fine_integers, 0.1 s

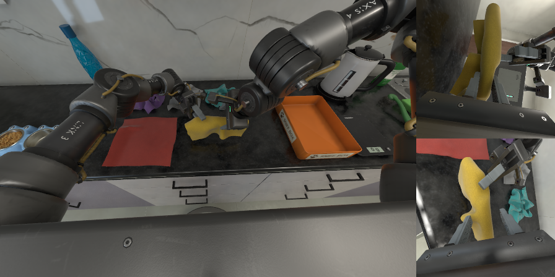R 460 -77 143, 48 26 -84, 87 0 50, 62. L 490 -2 100, -86 -50 -6, -7 0 100, 26. Base. Head -3 56. Camera 121 -4 517, 56 -3 -83, -5 -100 0
45976,-7734,14304,19441,20803,8007,6233,48958,-179,10020,14503,-8694,-7718,2599,0,0,0,-537,9789

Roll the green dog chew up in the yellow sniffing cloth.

46209,-7549,13889,19472,20801,7987,6234,48956,-173,10040,14486,-8697,-7710,2203,-2,0,-1,-539,9789
